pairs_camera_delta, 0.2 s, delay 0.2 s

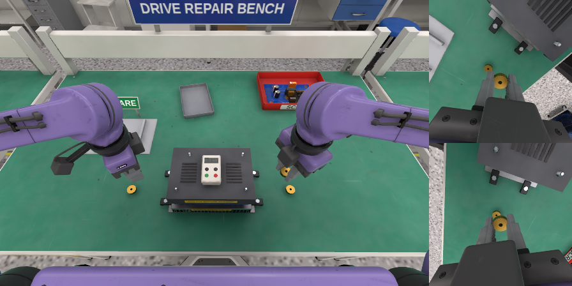R 176 67 469, 0 57 82, -47 -73 50, 23. L -193 68 469, 0 56 83, 47 73 -50, 23. Base. Head 0 56. Camera 572, 0 -57 -82

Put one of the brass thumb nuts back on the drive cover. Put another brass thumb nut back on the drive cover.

R: position x=-50 y=-50 z=-15 rotation rx=+0.0 ry=-31.2 rz=-45.8 grip=-10 | L: position x=+51 y=-8 z=-44 rotation rx=-0.2 ry=-31.2 rz=-45.5 grip=-10 | base forward=+0 left=+0 turn_left=+0.0 | head pan=-0.1 tilt=+0.0
